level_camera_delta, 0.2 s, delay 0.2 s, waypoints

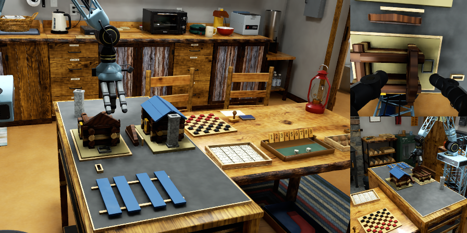R -234 507 1420, 4 100 -3, 37 -4 -93, 68, tips 0 -46 176, 30 125 157, 0 45 178, -30 125 157. Camera 1564, 2 36 93, 100 -7 0

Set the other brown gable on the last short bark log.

R517517514498499503536t500480500i500500500m500519500r500499501
